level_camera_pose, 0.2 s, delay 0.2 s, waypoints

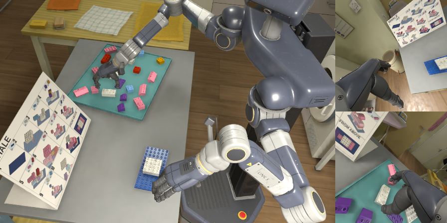R -231 968 1024, 0 100 1, -100 -1 5, 73, tips 15 3 124, 24 91 125, 6 91 125, -10 40 66, -21 39 60. L 64 753 402, 0 100 0, 99 0 13, 96, tips 15 12 123, 21 -106 124, 4 -106 125, -13 -107 122, -28 -104 102. Base. Camera 1034, 4 74 67, 100 -5 0
R442742506500600501400499505073t500500500i500500500m500500500r500500500l500500500 L516688350500600500599500513096t500500500i500500500m500500500r500500500l500500500 B500500500

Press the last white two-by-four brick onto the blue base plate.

R442744506499600501400499505066t500507500i500497500m500497500l500500499 B500501500
